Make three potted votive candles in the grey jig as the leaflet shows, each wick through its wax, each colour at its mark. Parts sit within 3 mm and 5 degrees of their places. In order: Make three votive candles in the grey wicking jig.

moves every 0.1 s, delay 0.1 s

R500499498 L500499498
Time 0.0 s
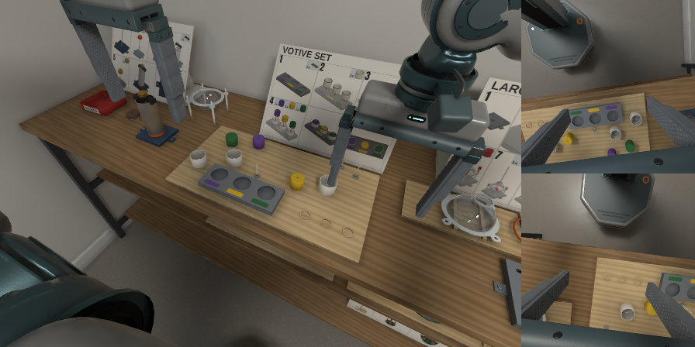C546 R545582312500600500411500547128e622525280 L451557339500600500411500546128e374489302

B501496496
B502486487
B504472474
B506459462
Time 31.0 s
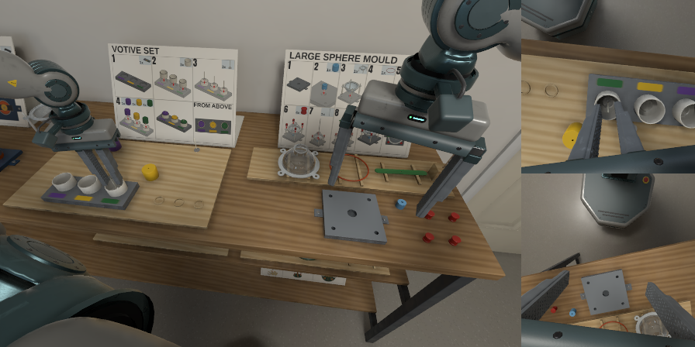C546 R545582312500600500411500547128e623525280 L401623356500600500401500487022e359509298

L508468506
L516463514
L528472527e508507525
L537485537e511520542
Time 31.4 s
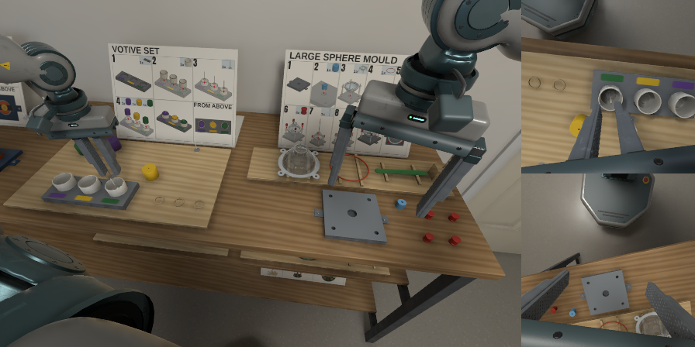C546 R545582312500600500411500546128e623525280 L404612360499600501401499487022e360507299

L540496539e511531548
L537500536e513530545
L533499533e519516540
L532498532e529497538
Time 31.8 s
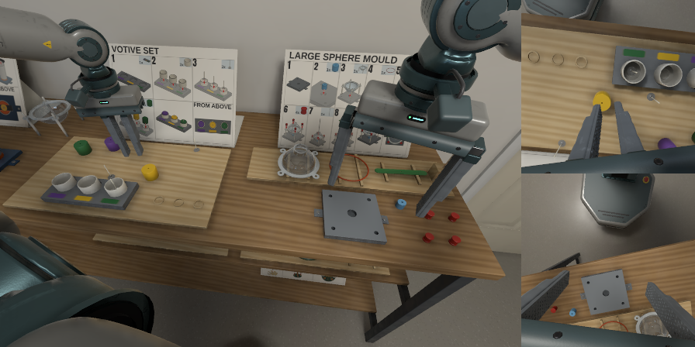C546 R545582312500600500411500547128e622525279 L419610375499600499401499487022e365516314

L534498533e542479538
L537499536e550474539
L541500541
L544502544
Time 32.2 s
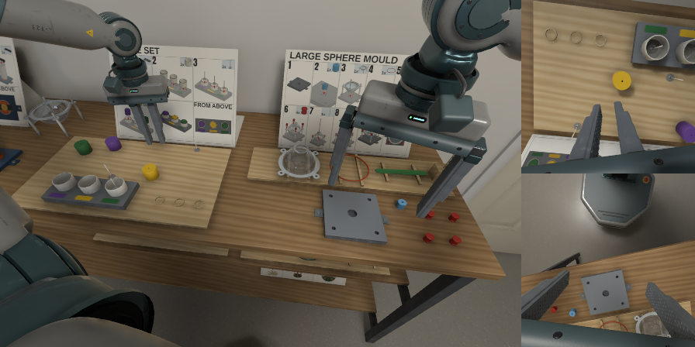C546 R545582312500600500411500547128e622525280 L431610388499600499401499487022e381508329

L543509543
L537516536
L525520524
L514519513
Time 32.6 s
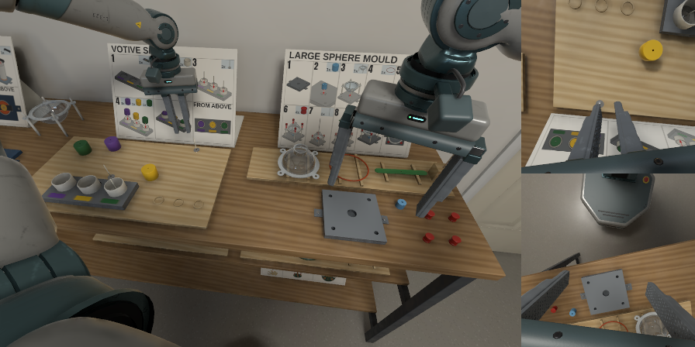C546 R545582312500600500411500547128e622525279 L443614400499600499401499487022e397509341

L505512505
hold
hold
hold
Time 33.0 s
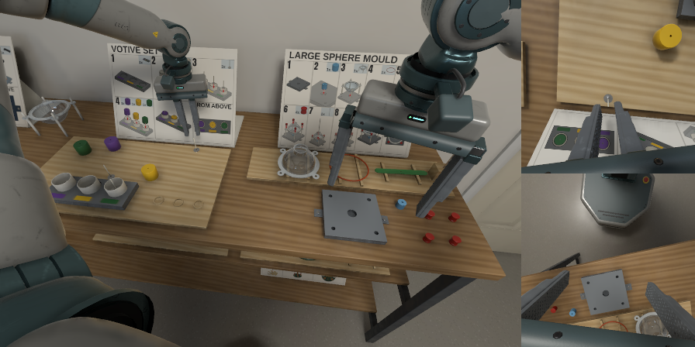C546 R544582312500600500411500546128e622525279 L446619403500600500401500487022e399511343

L500506499
L500513499
L499518499
L499517499
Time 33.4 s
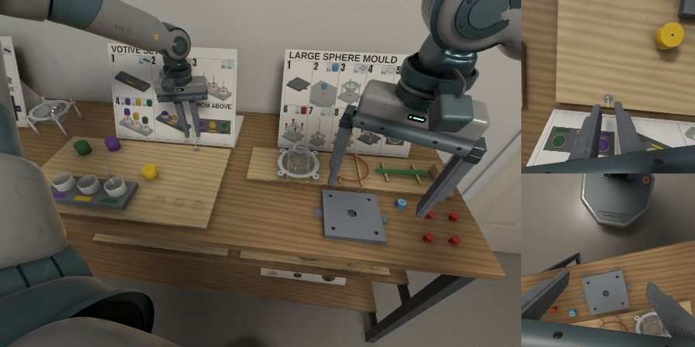C546 R545582312500600500411500546128e622525280 L445622403500600500401500487022e400512344

L500511499
hold
L501500498
L500498498500500500478
